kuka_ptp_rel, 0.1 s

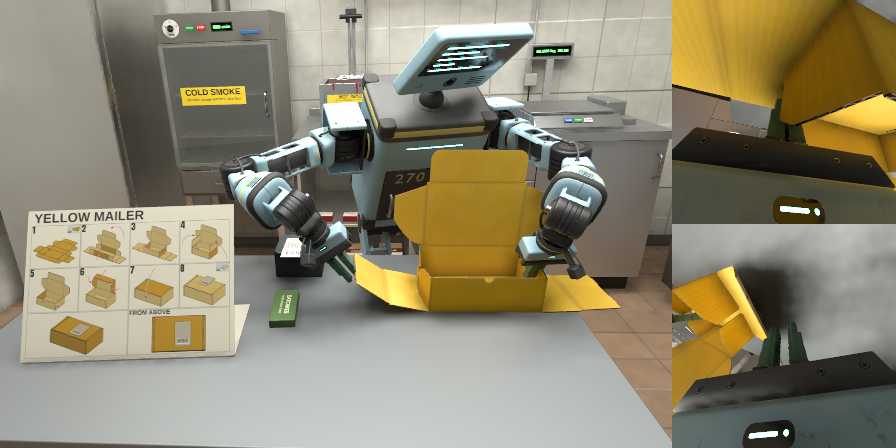R joints 97 70 -68 98 -65 76 -144, 492 -323 64, 0 58 -81, -23 -79 -57, 12. L joints 117 7 -95 48 -70 106 -143, 556 91 39, -49 1 -87, -8 -100 4, 2. Torso joints 349. Base. Camera 1451 -527 583, -91 16 -37, 19 98 -4

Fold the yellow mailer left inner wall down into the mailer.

R: PTP_REL {A1 1.04, A2 -0.74, A3 0.47, A4 0.37, A5 0.11, A6 1.04, A7 1.94}
R: GRIP(20.0)
L: PTP_REL {A1 0.15, A2 -0.04, A3 -0.15, A4 0.43, A5 -0.22, A6 -0.10, A7 0.49}
L: GRIP(0.0)
